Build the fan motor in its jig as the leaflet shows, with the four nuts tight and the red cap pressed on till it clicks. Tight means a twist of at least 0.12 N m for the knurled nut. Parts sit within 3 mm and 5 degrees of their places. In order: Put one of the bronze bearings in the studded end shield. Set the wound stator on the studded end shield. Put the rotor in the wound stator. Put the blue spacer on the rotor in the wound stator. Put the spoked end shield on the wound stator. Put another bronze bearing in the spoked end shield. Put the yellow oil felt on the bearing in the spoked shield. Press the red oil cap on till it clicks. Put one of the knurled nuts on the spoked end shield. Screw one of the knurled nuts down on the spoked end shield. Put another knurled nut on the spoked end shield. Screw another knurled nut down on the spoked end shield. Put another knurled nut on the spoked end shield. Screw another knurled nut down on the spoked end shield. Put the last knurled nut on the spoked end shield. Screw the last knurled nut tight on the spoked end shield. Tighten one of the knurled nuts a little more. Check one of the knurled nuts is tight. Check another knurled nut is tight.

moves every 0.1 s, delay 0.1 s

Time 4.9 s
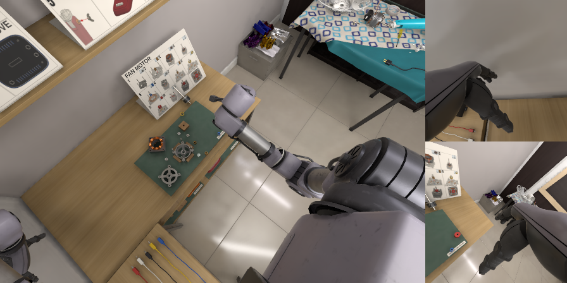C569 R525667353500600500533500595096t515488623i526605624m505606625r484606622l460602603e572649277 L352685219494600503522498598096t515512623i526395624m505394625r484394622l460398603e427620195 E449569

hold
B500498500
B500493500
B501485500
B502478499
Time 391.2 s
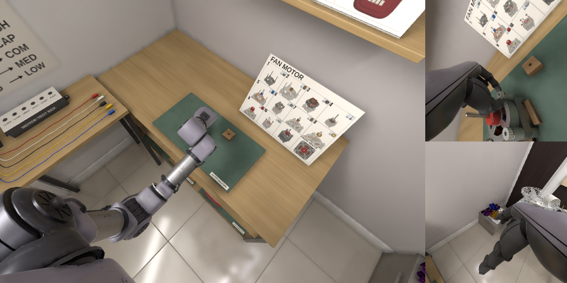C563 R609646216512594532594500465096t515488623i526605624m505606625r484606622l460602603e531653168 L493682362474593526456513411007t514469623i522438625m505455563r488457556l472460551e449652263 E543563

L503500502500446501500
L503500502500445501500m500500501r500500501
L502499503500445501500l500500501
L501499503500446501500
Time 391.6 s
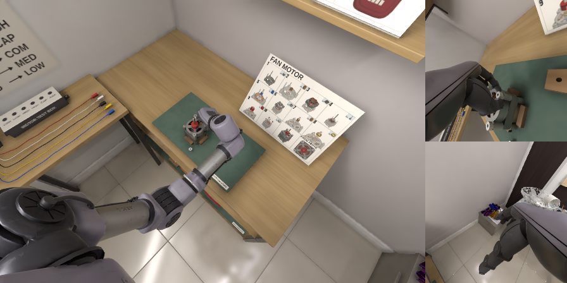C563 R609646216512594532594500465096t515488623i526605624m505606625r484606622l460602603e531653168 L493682362463593498534512407008t515470624i522438625m505455564r488457556l472460551e470644274 E543563

L500499503500447501500i500499500m500501503r500501503l500501503
L499499503500449501500t500501501i500500501m500501511r500503510l501503508
L498498501499466501500t500498501i500503500m500501510
Lt500497501r500501506
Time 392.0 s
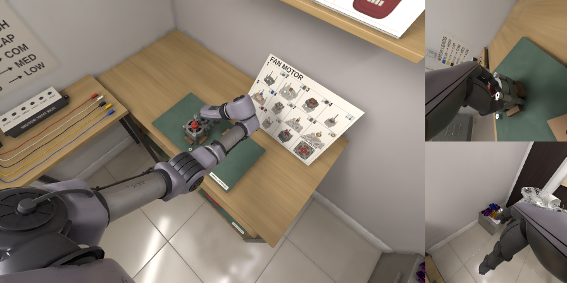C563 R609646216512594532594500465096t515488623i526605624m505606625r484606622l460602603e531653168 L494682362471593476585513449007t515470624i522439626m505457573r489460565l473463559e484627294 E543563

Lt501497500i500504499l500500501
L500501499500502500500t501491497i499509497m500500498r500499498l500499498
L502500500500518500500t501487496i499514495m500500497r500500497l500500497
L502501499500538500500m500500497r500500497
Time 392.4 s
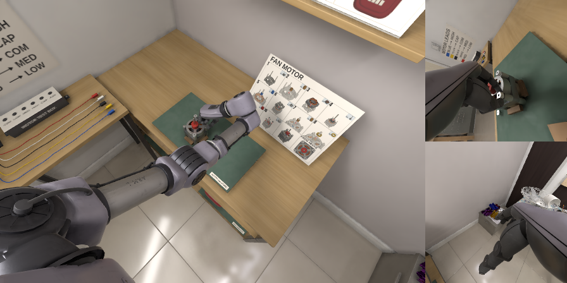C563 R609646216512594532594500465096t515488623i526605624m505606625r484606622l460602603e531653168 L494682362471593476584513447003t514467624i521441625m505456573r489460565l473462558e484627294 E543563

L501501496500550500500t503487496i499513495m500500497r500500497l500500498
L500500496500554500500t503488496m500500497r500500497l500500498
L500500497501555500500t503490497i499512496m500500497r500500497l500500498
L499500497501554500500i499511496m500500497r500500497l500500498
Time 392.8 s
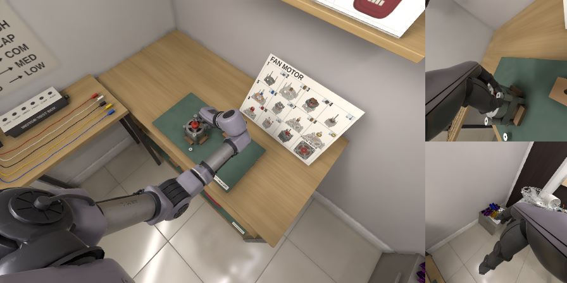C563 R609646216511594532594500465096t515488623i526605624m505606625r484606622l460602603e531653168 L493682362462593501527512404002t514466624i521442625m505456569r489460561l473463556e471643275 E543563

L498500497500554499500t502491497i499510496m500500497r500499497l500499498
L498500497500553499500t502493498i499510497m500500497r500499497l500499498
L498500498501552499500i499509497m500500497l500499498
L498500498501552499500r500499498l500499498
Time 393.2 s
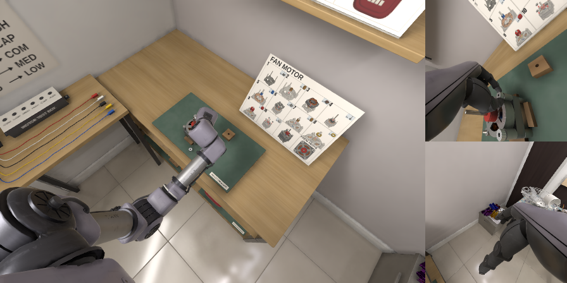C563 R609646216511594532594500465096t515488623i526605624m505606625r484606622l460602603e532653168 L493682362475593528449512415002t515466624i521441626m505456565r488459557l473462553e450652263 E543563

L498500499500538499500m500499498
L499500499499517499500t501494499i499508497r500498499l500499499
L501500499499504499500t500495499r500499500l500499499
Lt500496499l500499500
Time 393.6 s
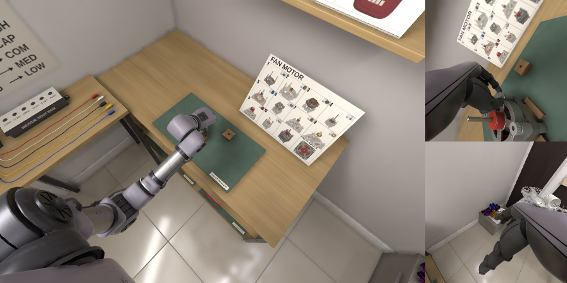C563 R609646216512594532594500465096t515488623i526605624m505606625r484606622l460602603e531653168 L493682362490592537418513445003t515467624i521441625m505455563r488457556l472460551e432651267 E543563

Li499506498m500500501
L500500500500501500500t501498499i500503499
Lt501500500i500499500m500500499
Lm500500499
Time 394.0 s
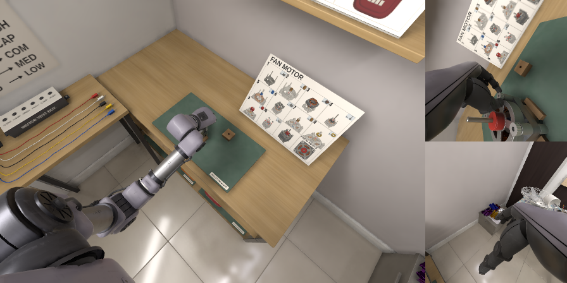C563 R609646216512594532594500465096t515488623i526605624m505606625r484606622l460602603e531653168 L494682362490592537417513445005t515468624i522441626m505455564r488457556l472460551e432651267 E543563

Lt500501500i500499500
L500501500499486500500t500501500i500499500
L501501501499465500500t500502500i500499500
L504501501500452500500t500503500i500497500
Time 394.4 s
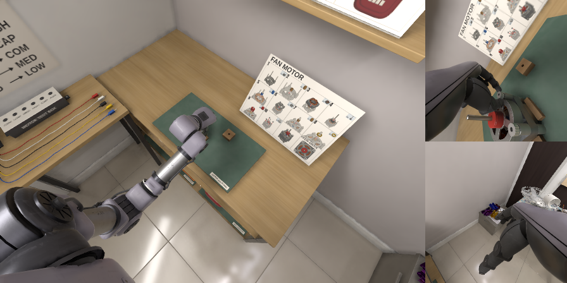C563 R609646216512594532594500465096t515488623i526605624m505606625r484606622l460602603e531653168 L493682362482593532433512427007t514469624i522438626m505455563r488457556l472460551e440652264 E543563

L504500501501446500500t501503500
L504500500501446500500
L503500501500445501500t503502500m500500501r500500501l500501501
L503500502500445501500m500501504r500501503l500501502
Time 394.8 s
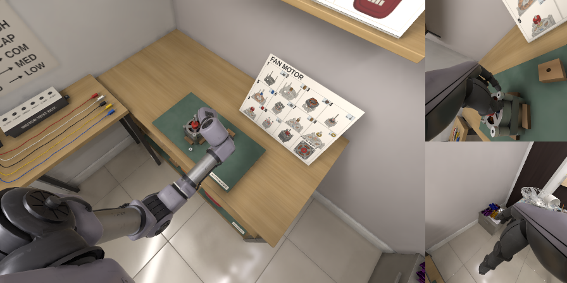C563 R609646215512594532594500465096t515488623i526605624m505606625r484606622l460602603e531653168 L493682362464593509507512401011t515471624i522436626m505455563r488457556l472460552e464648268 E543563

L502498504500446501500t501500500m500501507r500502506l500501504
L500499504500447501500m500501507r500502506l500501505
L499499503500448501500m500500506r500501505l500501504
L498499501499459501500t499498500i499504500m500500505r500501505l500501504
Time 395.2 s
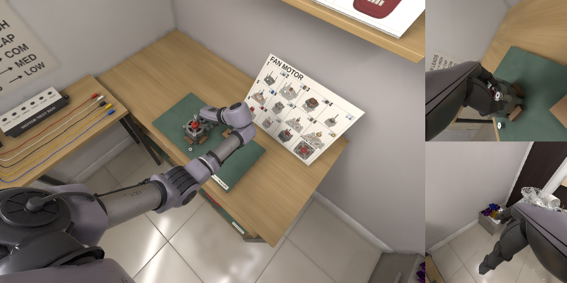C563 R609646216512594532594500465096t515488623i526605624m505606625r484606622l460602603e531653168 L494682362469593481576512436010t516472624i522436626m505457571r489459563l473462557e481632289 E543563

L498499499499479501500t499496500i499505500
hold
Lt500496501
L501500500500511500500t501498499i500505498r500500499
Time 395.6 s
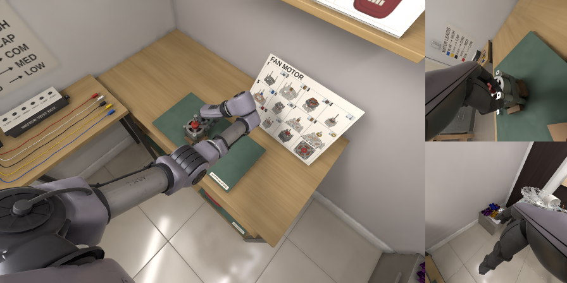C563 R609646216512594532594500465096t515488623i526605624m505606625r484606622l460602603e531653168 L493682362472593475586513451005t515468624i522440626m505457574r489460566l473462559e484626295 E543563

L502501500500531500500t501493497i499510496m500500497r500500497l500500498
L501502496500546500500t501491496i499511496
L500501495500552500500t501489496i499511496m500500497r500500497l500500497
L499500496500553500500t501487496i499514494m500500497r500500497
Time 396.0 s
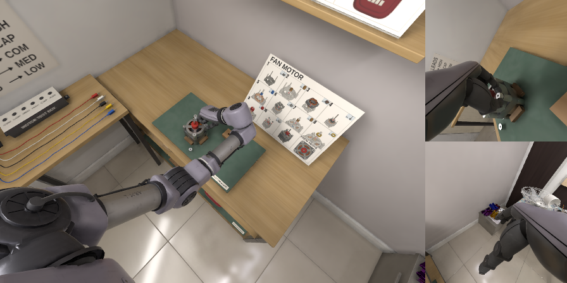C563 R609646216511594532594500465096t515488623i526605624m505606625r484606622l460602603e531653168 L494682362463593495543512411002t515466623i521442625m505457571r489460563l473462557e473642277 E543563

L498500496501553500500i499515494m500500497r500500497l500500498
L497500496501554500500t502487496m500500497r500500497l500500498
L496500497501554500500m500500497r500500497l500500498
L496500498501553500500m500500497l500499498
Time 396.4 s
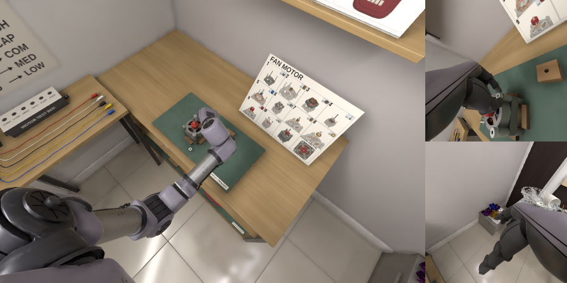C563 R609646216511594532594500465096t515488623i526605624m505606625r484606622l460602603e531653168 L494682362471593523465512407001t515466623i521443625m505457567r489460559l473462554e453652263 E543563

L496500499501551500500m500500497r500499498l500499498
L496499500500546499500
L497499501500526499500t501488496i499514494m500499498r500499498l500499498
L498499502500509499500m500499498r500499499
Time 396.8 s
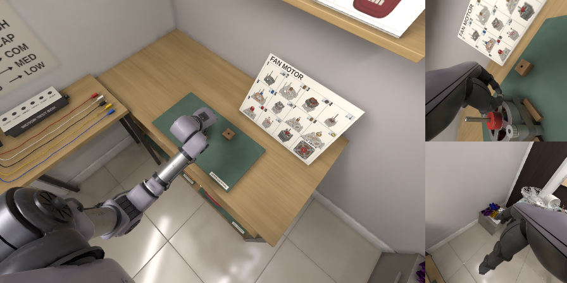C563 R609646215511594532594500465096t515488623i526605624m505606625r484606622l460602603e532653168 L494682361488593536419512442000t516463622i521446624m505456565r488459558l473461553e435652266 E543563

Lt500490497r500499499
Lt501490497i499511495m500499499r500498499l500499499
Lt501491497i499510496
Lt501493498i499508497
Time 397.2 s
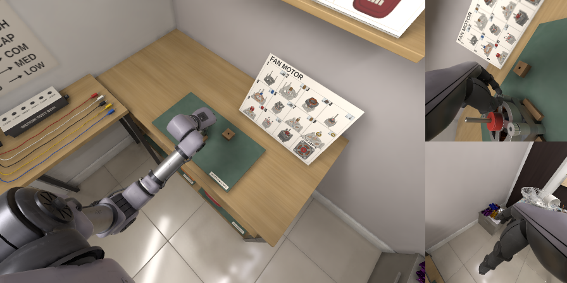C563 R609646215512594532594500465096t515488623i526605624m505606625r484606622l460602603e531653168 L494682361490593536418513445000t515464623i521445624m505455563r488457556l472460551e432651267 E543563

L498498502t501494499i499507498
L500497501t501496499i500506498
L501496500t501497499i500505498
L500494501t501499499i500504498m500500501r500501501l500500501
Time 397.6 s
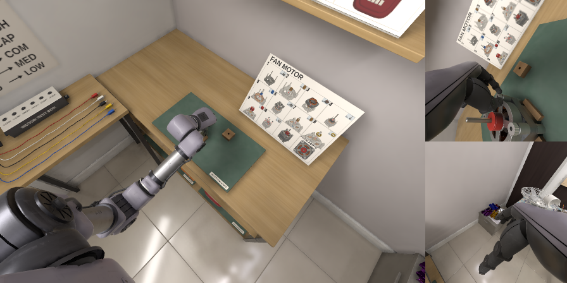C563 R609646216512594532594500465096t515488623i526605624m505606625r484606622l460602603e531653168 L494681361490593536418513445001t515465624i521444625m505455563r488457556l472460551e432651266 E543563

L500493501i500502499
Lt499500500i500499500m500501500r500499500l500501500
L500499500t499504501i500493502m500501503r500501503l500501502
Lt500508502i501490502m500501506r500501505l501502505
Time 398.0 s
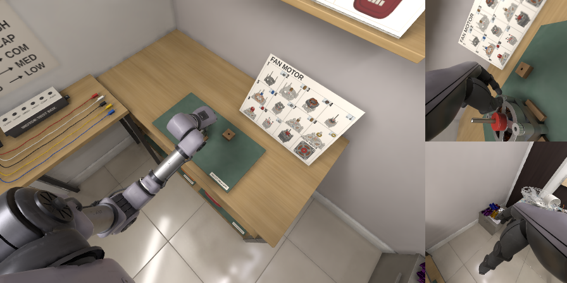C563 R609646216512594532594500465096t515488623i526605624m505606625r484606622l460602603e531653168 L494679361490593536418513445000t515465623i521444624m505456564r488457557l472460552e432651267 E543563

Lt500506501r500501505
Lm500500506r500501505l500501505
Lm500500505r500501504
Lt500501500r500501504l500500503
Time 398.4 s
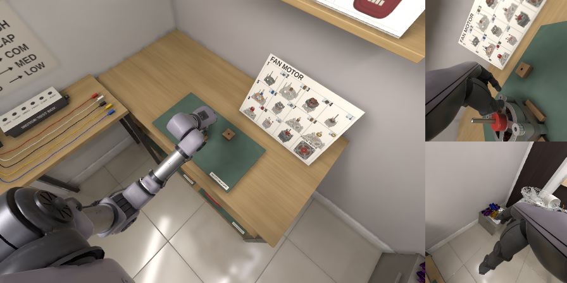C563 R609646216512594532594500465096t515488623i526605624m505606625r484606622l460602603e531653168 L494679361490593536418513445010t515471624i522436626m505456572r489459564l473462558e432651267 E543563

L500500501500494500500m500500502r500501502
L499499502500477500500m500500501
L500499503500462500500
L502499502500456500500
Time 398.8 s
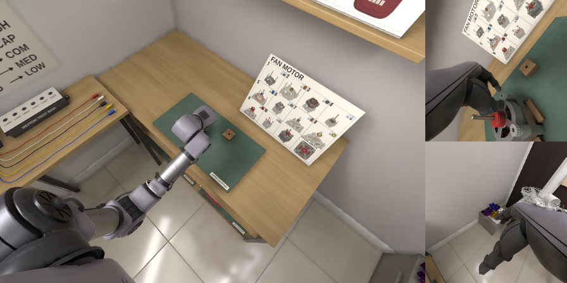C563 R609646216512594532594500465096t515488623i526605624m505606625r484606622l460602603e531653168 L493679362480593531439513422010t515471624i522436626m505456574r489460566l473462560e443652264 E543563

L503499502500455501500
L502499502500454501500
L502500502501455501500
L502500502501454501500
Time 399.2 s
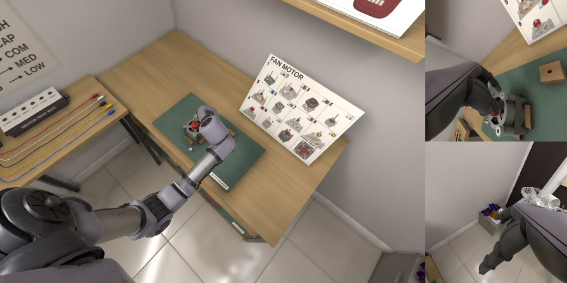C563 R609646216512594532594500465096t515488623i526605624m505606625r484606622l460602603e531653168 L493679362465593511501512401010t515471624i522436626m505456574r489460566l473462560e462649267 E543563

L501499502500460501500
L501498501500476501500
L500499500
hold
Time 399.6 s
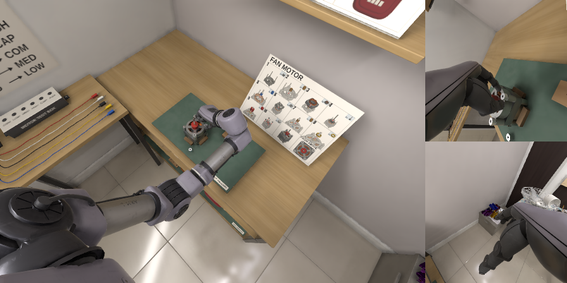C563 R609646216512594532594500465096t515488623i526605624m505606625r484606622l460602603e531653168 L493679362462593498537513408010t515471624i522436626m505456574r489460566l473462560e472643275 E543563

hold
L501504501
L502508501
L501508500
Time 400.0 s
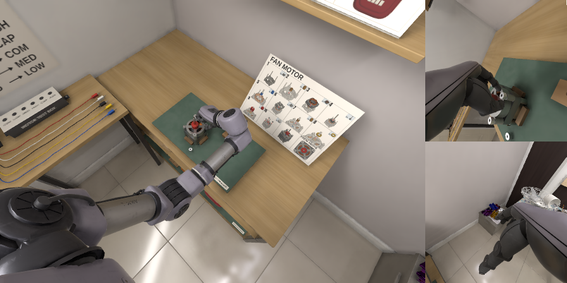C563 R609646216512594532594500465096t515488623i526605624m505606625r484606622l460602603e531653168 L494680362462593498537513408010t515471624i522436626m505456574r489460566l473462560e472643275 E543563

L501505500t500499500i500502500
Lt500495500i499506500
hold
Lt500496500i500502500
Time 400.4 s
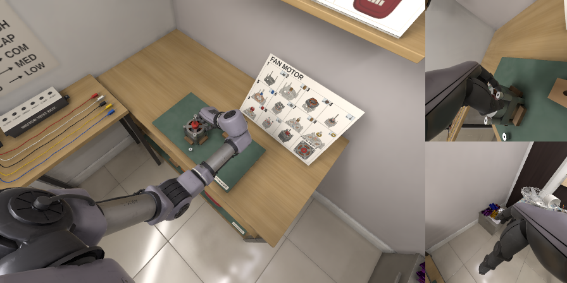C563 R609646216512594532594500465096t515488623i526605624m505606625r484606622l460602603e531653168 L494682362462593498537513408005t515468624i522439626m505456574r489460566l473462560e472643275 E543563

Lt500499500i499504499
Lt501493498i499511496m500500499r500500499l500500499
Lt501490497i499514495m500500497r500500497l500500497
Lt501492497i499512495
L500500499500501500500t501490497i499514495m500500497r500500497
L500500498500506500500t502488496i499516494m500500497r500500497l500500498
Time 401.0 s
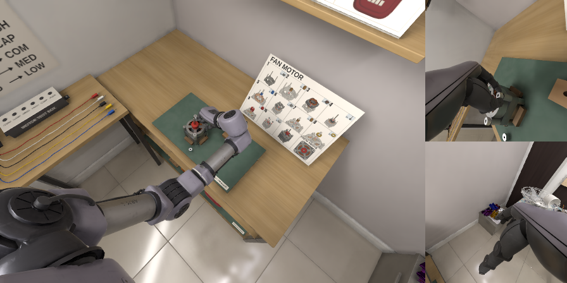C563 R609646216512594532594500465096t515488623i526605624m505606625r484606622l460602603e531653168 L494682362462593498537513408002t515466624i521441626m505456571r489460563l473462557e472643275 E543563

L499500498500511500500t502485495i498518493m500500497l500500498
L499500498500513500500t502483493i498520491m500500497r500500497l500500498
L499500498500513500500t502481493i498522490m500500497r500499497l500500498
L499500498500514500500t503482493i498521490m500500497l500499498
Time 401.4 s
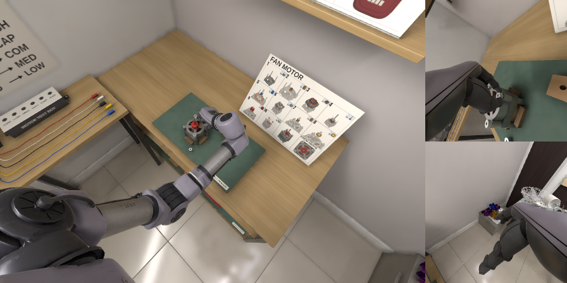C563 R609646216512594532594500465096t515488623i526605624m505606625r484606622l460602603e531653168 L494682362463593504522513403001t514465623i521442626m505456567r489460559l473462555e468646271 E543563

L499500499500514500500m500500497r500499498l500499498
L499500499500508500500t504483494i499520491m500500497r500499498l500499498
hold
hold
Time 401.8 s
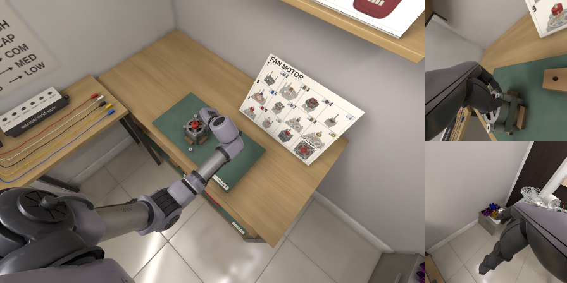C563 R609646216512594532594500465096t515488623i526605624m505606625r484606622l460602603e531653168 L494682362464593509508513401001t514465623i521442625m505456563r488458556l473461552e465648268 E543563

Lt503484494i498518492m500499499r500499499l500499499
Lt503488496i499513495m500499500r500499500
Lt501496499i500505499
Lt500501500i500499500m500501501r500501501l500501501
L499500500m500501500r500501500
Lt500501500i500500499
Lt500501500
Lt500503500i500498500
Lt500504500i500497500
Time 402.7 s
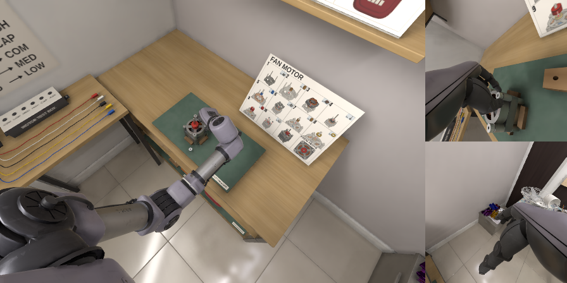C563 R609646216512594532594500465096t515488623i526605624m505606625r484606622l460602603e531653168 L494682362464593509508513401005t514468624i522439625m505456563r488458556l473461552e465648268 E543563

Lt500502500
Li500498500m500500502r500501502l500500501
L500500500500497500500t501501500m500500506r500501505l500501504
L500500501500483500500r500501505l500501505
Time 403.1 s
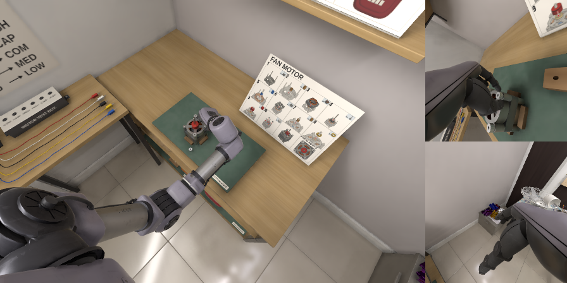C563 R609646216512594532594500465096t515488623i526605624m505606625r484606622l460602603e531653168 L494682362464593509508513401009t514470624i522436626m505456564r488459557l473461553e465648268 E543563

L501500502500470500500t501500501i500502500m500500509r500501508l500501506
L502499502500477500500t500497501i499505500
L501499500500492501500
L498501498t500495500i499505500
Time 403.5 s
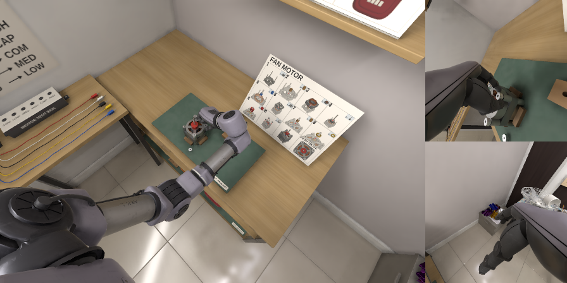C563 R609646216512594532594500465096t515488623i526605624m505606625r484606622l460602603e531653168 L494682362462593498537513408006t515469625i522440626m505456574r489460566l473462559e472643275 E543563

L499500499t501497499i500503499
Lt501490497i499512496m500500498r500499498l500500499
Lt502481493i498520491m500500497r500500497l500500497
Lt502486495i499515494m500500497r500500497
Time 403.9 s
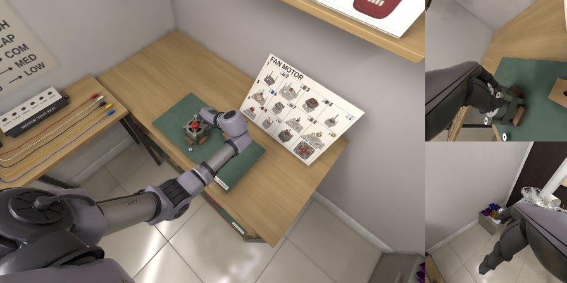C563 R609646216512594532594500465096t515488623i526605624m505606625r484606622l460602603e531653168 L494682362462592498537513408002t514465624i521441626m505456572r489460564l473462558e472643275 E543563

Lt502488496i499513495m500500497r500500497
L500500499500505500500t503486495i499516493m500500497r500500497l500500498
L500500499500511500500t503483494i498518492m500500497r500500497l500500498
L500500499500514500500t503486495i499516493m500500497r500500497l500500498
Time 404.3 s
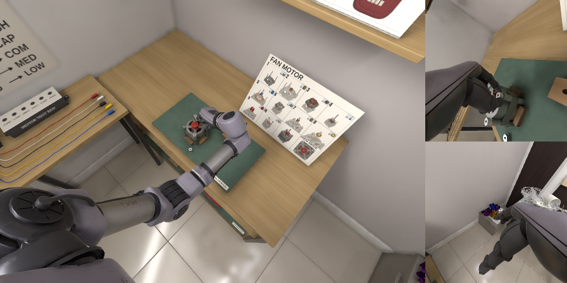C563 R609646216512594532594500465096t515488623i526605624m505606625r484606622l460602603e531653168 L494682362462592500532513406001t514465624i521441625m505456569r489460561l473462556e471644274 E543563

L500500499500514500500t503489496i499513495m500500497r500499497l500499498
L500500499500514500500t503486495i499515494m500500497r500499497l500499498
L500500499500513500500t503488496i499513495m500500497l500499498
L500500499500508499500t502490497i499511496r500499498l500499498
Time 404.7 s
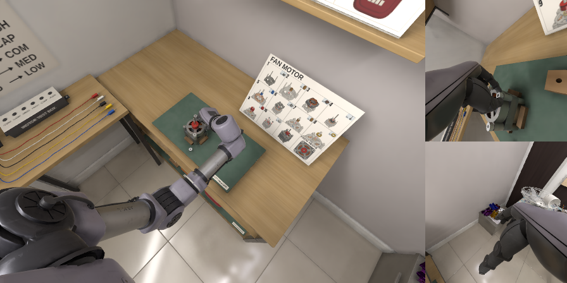C563 R609646216512594532594500465096t515488623i526605624m505606625r484606622l460602603e531653168 L494682362463592509510513401002t514465624i521441625m505456565r488459557l473461553e465647269 E543563

Lm500499498
Lt502488497i499513495r500498499l500499499
Lt502490497i499512496
Lt501492498i499509497
